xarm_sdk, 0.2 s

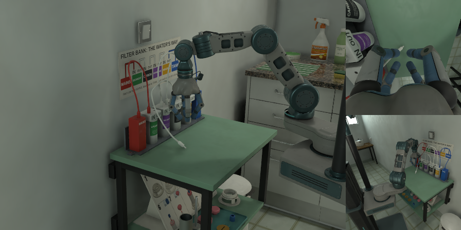R 524 296 140, 0 -6 -100, -82 57 -3, 31, tips 0 -25 157, 25 0 157, 0 25 157, -25 0 157. Camera -655 1367 719, 72 -61 -34, -64 -76 1
arm.set_servo_cartesian([524.3, 296.0, 140.4, -178.3, -2.9, -125.0])
arm.set_gripper_position(163)
arm.move_thumb(0.0, -25.3, 157.4)
arm.move_index(24.8, 0.0, 157.4)
arm.move_middle(0.0, 24.6, 157.2)
arm.move_ring(-24.9, 0.0, 157.3)

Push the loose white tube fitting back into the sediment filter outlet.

arm.set_servo_cartesian([529.2, 311.1, 141.4, -179.1, -3.7, -108.0])
arm.set_gripper_position(165)
arm.move_thumb(0.0, -24.9, 157.6)
arm.move_index(25.2, 0.0, 157.5)
arm.move_middle(0.0, 24.9, 157.4)
arm.move_ring(-25.2, 0.0, 157.4)
